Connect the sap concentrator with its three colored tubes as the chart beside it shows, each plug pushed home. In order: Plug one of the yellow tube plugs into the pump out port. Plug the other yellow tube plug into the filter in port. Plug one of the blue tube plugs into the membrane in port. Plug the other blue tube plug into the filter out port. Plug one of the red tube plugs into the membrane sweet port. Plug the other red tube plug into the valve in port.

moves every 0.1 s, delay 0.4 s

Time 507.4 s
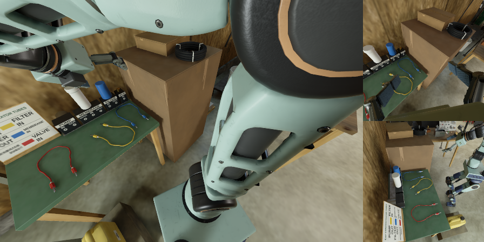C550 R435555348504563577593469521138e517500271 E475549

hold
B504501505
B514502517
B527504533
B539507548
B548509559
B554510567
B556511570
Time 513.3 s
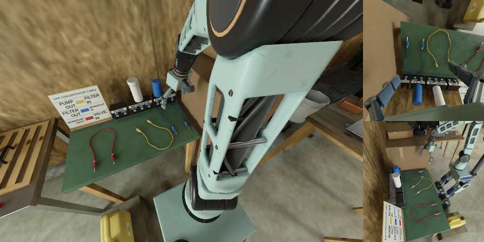C550 R493605376480596522430502429138e517501281 E475549

hold
hold
R499502500
R499509500e500509499
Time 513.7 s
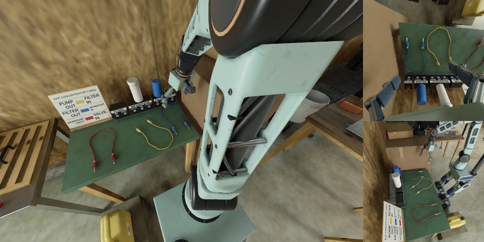C550 R494605376479595523427500432138e518501281 E475549

R500517500e500518499
R501523499e500522500
R500527500e500522502
R500525500e500521502
R500522500e500521500
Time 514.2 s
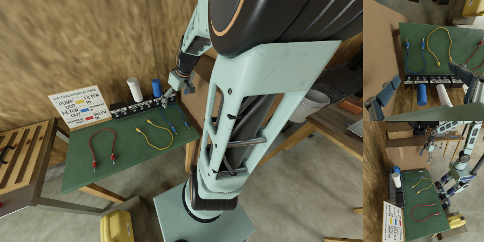C550 R494605376479595523427500432138e518501281 E475549

R500519500e500521499
R500520500e500521499
R500516500e500520497
R500508499e500514497
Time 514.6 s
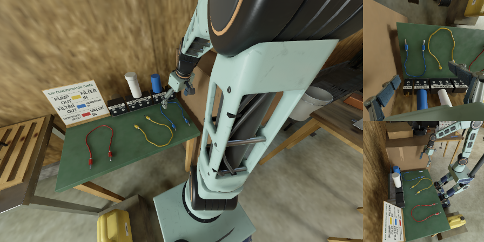C550 R494607376479595523427500432138e518501281 E475549

R500502500
hold
hold
hold
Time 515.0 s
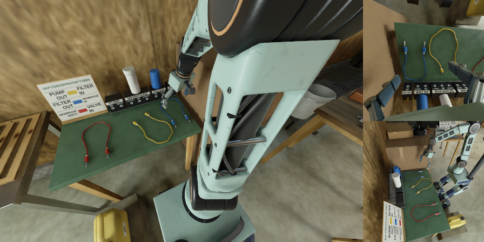C550 R494605376479595523427500432138e518501280 E475549

hold
E513496
E539488
E570478
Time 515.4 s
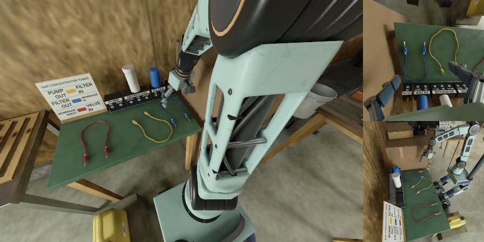C550 R494605376479595523427500432138e518501281 E475549

E592471
E593470
E571477
hold
hold
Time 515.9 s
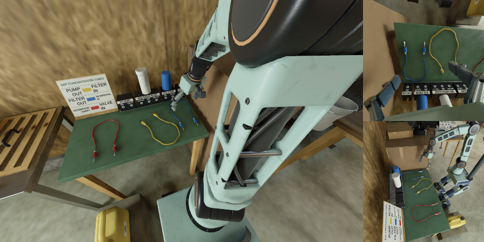C548 R513606375483595525418500442138e524502277 E483547

hold
hold
hold
hold
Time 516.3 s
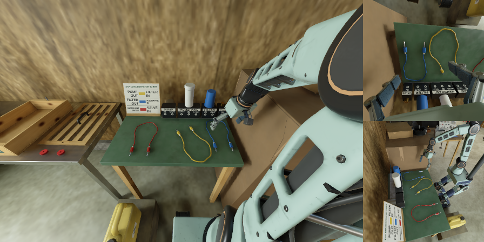C541 R560608361492595529404500472138e538504265 E502541

hold
R489504505500499500489
R476509510501499500473
R467514515501499500500
R461516517501498501460
R456517520501498501471
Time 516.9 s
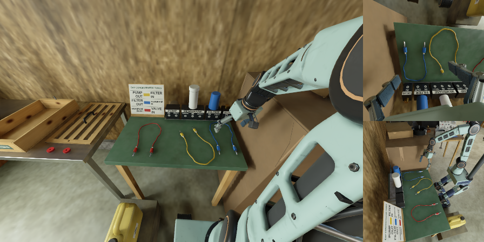C541 R563608360492595530403500474138e539504265 E503541

R453518521501498500465
R452519522501498500500
R452519521502498501472
R452520521502498501500
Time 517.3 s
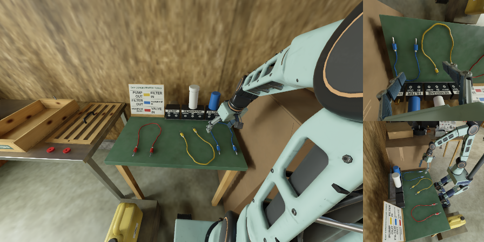C541 R550613366491595531404500472106e539505269 E503541

R455522520502498501473
R460523519501498501500
R465524516501498501490
R474522512
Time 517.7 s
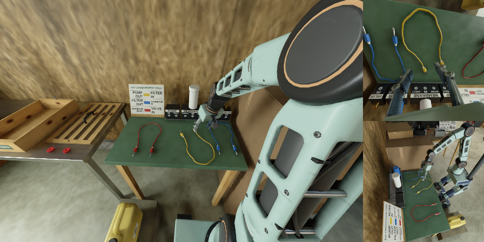C541 R529622376490594531405500469066e539507280 E503541

R483518508
R491512504
R496507502
R500503500501500500500
